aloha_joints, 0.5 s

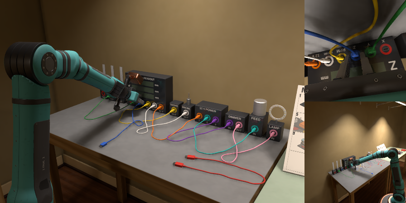R joints -39 8 110 -63 17 73, 730 464 48, 77 28 -58, -34 94 0, 26. Camera 23 -783 561, 50 80 -34, 84 -54 -3
[-0.678, 0.148, 1.920, -1.105, 0.299, 1.279, 0.23]

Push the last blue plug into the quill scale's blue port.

[-0.685, 0.053, 1.967, -0.885, 0.337, 1.059, 0.23]
